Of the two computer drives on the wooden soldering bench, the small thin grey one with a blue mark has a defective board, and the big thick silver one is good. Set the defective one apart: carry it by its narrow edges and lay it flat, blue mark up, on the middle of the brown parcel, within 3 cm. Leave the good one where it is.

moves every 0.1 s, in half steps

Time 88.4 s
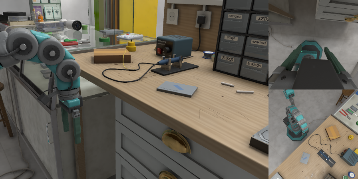C521 R451611420500600500563500422080e398540393

R500500498
R500496498
R500482500e502484500
R502466500e502468500
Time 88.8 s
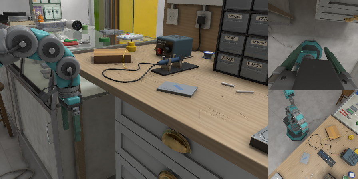C521 R451608420500600500563500422080e398539393

R502456498e500458500
R500450498e500456500
R500452498e500458500
R502460498e500460500
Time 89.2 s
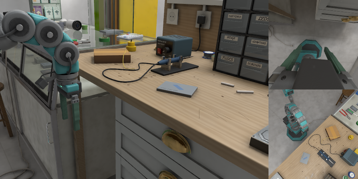C521 R451598420500600500563500422080e398530393

R502462498e500460500
R500460500e500460500
R500460500e500460500
R500462498e500460500
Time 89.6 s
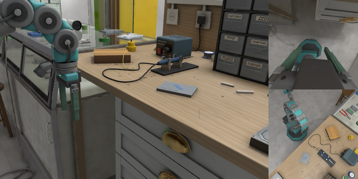C521 R451589420500600500563500422080e398521393

R502472498e500462500
R502486498e500478500
hold
hold
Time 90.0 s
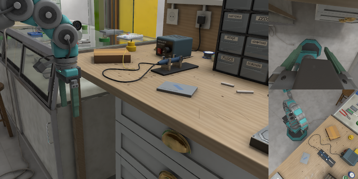C521 R451587420500600500563500422080e398516393

hold
hold
R505486495503504495500
R509470493507508491500
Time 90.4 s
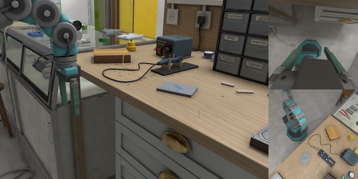C521 R452585420502600501561500421080e397515392

R514456488510510486500
R520448485514514482500
R524436482515520478500
R528428482515522476500
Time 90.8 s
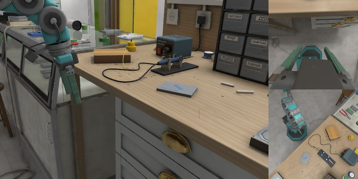C521 R456572417517598510550500414080e391513386

R534424481513524476500
R538424482511526476500
R544430486509528477500
R551436487507530479500
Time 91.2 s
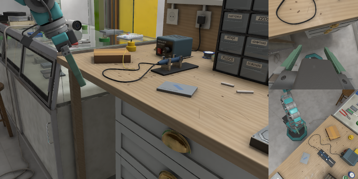C521 R465556413536592512532500405080e386510384

R559442490505532481500
R567450490503534481500
R576460495503534481500
R583468498501532482500
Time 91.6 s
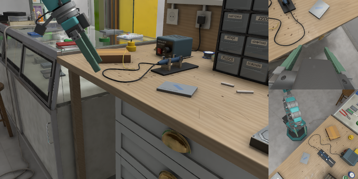C521 R480545412550586504507500400080e392510390

R593482499499532482500
R601490500499534482500
R605500501499534480500
R609506503497532480500
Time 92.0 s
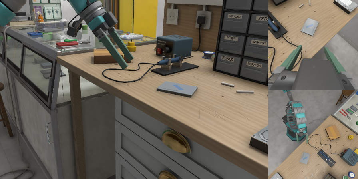C521 R499544412559580491484500401080e406514400

R607512503495530480500
R605520503495528480500
R589520501495526480500
R575524499494520483500
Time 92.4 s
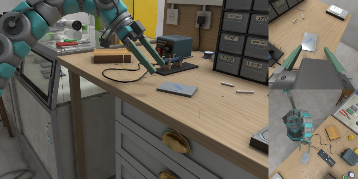C521 R523548413566570472461500408080e424523410

R554516498494514485500
R538512499496510488500
R520506497497506494500
hold
